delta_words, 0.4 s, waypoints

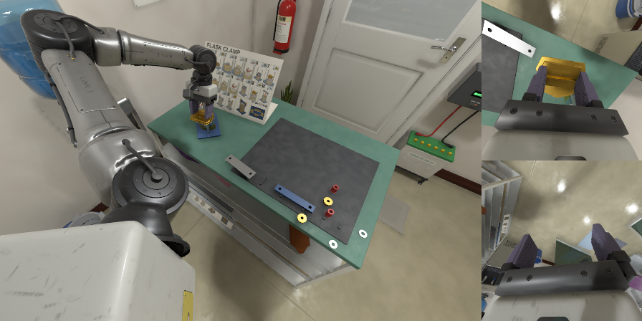R 357 376 -369, 0 100 0, 12 0 -99, 94. L -143 453 567, -13 96 -27, -90 0 43, 49. Base. Head 83 53. Camera 675, 0 80 61, 100 0 0

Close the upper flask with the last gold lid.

R right 0 L left 62 up 17 away 16 ccw 38 close 10 B500500500 E500500
